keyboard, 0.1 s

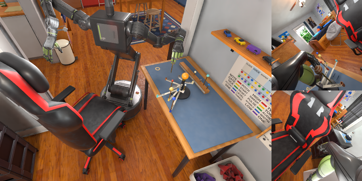R -577 615 900, 0 100 0, -30 0 -95, 96, tips 15 -12 123, 21 106 124, 4 106 125, -13 107 122, -28 104 102. L 272 654 880, -9 91 -40, 23 41 88, 26, tips 15 -27 124, 24 -68 125, 6 -67 125, -11 -42 56, -22 -42 50. Base. Camera 1604, 0 74 67, 100 1 0

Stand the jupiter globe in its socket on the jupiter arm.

L> a8 f9 s2 e2 x15
